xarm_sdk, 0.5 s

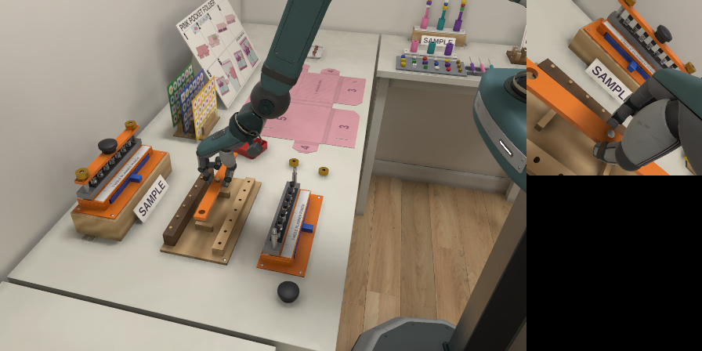R 627 -82 904, 1 0 -100, 99 -17 1, 9, tips 15 29 124, 15 62 126, 7 44 67. Base. Camera 469 657 1486, 6 -79 -60, -100 -8 0
arm.set_servo_cartesian([627.1, -81.9, 903.6, 179.7, 0.0, 80.3])
arm.set_gripper_position(79)
arm.move_thumb(14.6, 28.9, 124.4)
arm.move_index(15.3, 61.8, 125.7)
arm.move_middle(6.7, 43.9, 66.9)
base.move(0.0, 0.0, 0.0)

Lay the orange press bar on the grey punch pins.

arm.set_servo_cartesian([506.1, -59.6, 920.7, 180.0, 0.1, 80.3])
arm.set_gripper_position(0)
arm.move_thumb(17.6, 50.9, 117.4)
arm.move_index(19.2, 40.5, 117.6)
arm.move_middle(6.8, 44.4, 63.3)
